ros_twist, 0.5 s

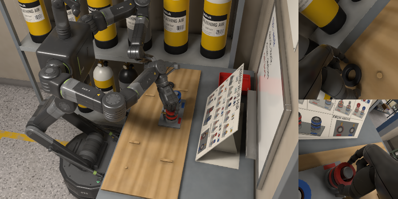R 545 -95 922, 0 2 -100, 68 -73 -1, 32, tips 15 15 124, 15 78 125, 6 45 62, -10 43 56, -22 42 51. L 349 258 849, 0 0 -100, -31 -95 0, 46, tips 15 -5 124, 15 -88 125, 7 -44 74, -10 -40 66, -21 -39 60. Base. Camera 734 -1142 2049, -20 68 -70, 97 23 -5

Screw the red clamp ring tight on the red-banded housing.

right_twist: {linear: {x: -0.001, y: 0.000, z: 0.000}, angular: {x: -0.02, y: 0.00, z: -1.73}}
right_gripper: {position: 0.017}
right_thumb: {thumb_x: 0.000, thumb_y: 0.000, thumb_z: 0.000}
right_index: {index_x: 0.000, index_y: 0.000, index_z: 0.000}
right_middle: {middle_x: 0.000, middle_y: 0.000, middle_z: 0.000}
right_ring: {ring_x: 0.000, ring_y: 0.000, ring_z: 0.000}
right_little: {little_x: 0.000, little_y: 0.000, little_z: 0.000}
left_twist: {linear: {x: 0.000, y: 0.001, z: 0.000}, angular: {x: 0.00, y: 0.00, z: 0.00}}
left_gripper: {position: 0.045}
left_thumb: {thumb_x: 0.000, thumb_y: 0.000, thumb_z: 0.000}
left_index: {index_x: 0.000, index_y: 0.000, index_z: 0.000}
left_middle: {middle_x: 0.000, middle_y: 0.000, middle_z: 0.000}
left_ring: {ring_x: 0.000, ring_y: 0.000, ring_z: 0.000}
left_little: {little_x: 0.000, little_y: 0.000, little_z: 0.000}
cmd_vel: {linear: {x: 0.000, y: 0.000}, angular: {z: 0.000}}
